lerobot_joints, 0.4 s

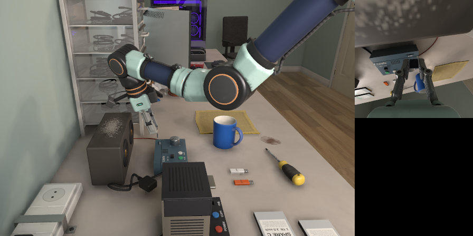R joints -50 31 69 -18 -107 -37, 367 334 104, 15 -29 -95, 98 -10 18, 23. Torso joints 287. Base. Camera -413 362 477, 91 -13 -40, -14 -99 0
{"j1.pos": -50.3, "j2.pos": 31.4, "j3.pos": 69.0, "j4.pos": -18.1, "j5.pos": -107.3, "j6.pos": -36.6, "grip.pos": 24, "t1.pos": 287.1, "forward.pos": 0.0, "left.pos": 0.0, "turn_left.pos": 0.0}

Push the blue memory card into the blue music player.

{"j1.pos": -50.3, "j2.pos": 31.2, "j3.pos": 67.3, "j4.pos": -18.0, "j5.pos": -105.4, "j6.pos": -36.5, "grip.pos": 0, "t1.pos": 287.1, "forward.pos": 0.0, "left.pos": -0.2, "turn_left.pos": 0.0}
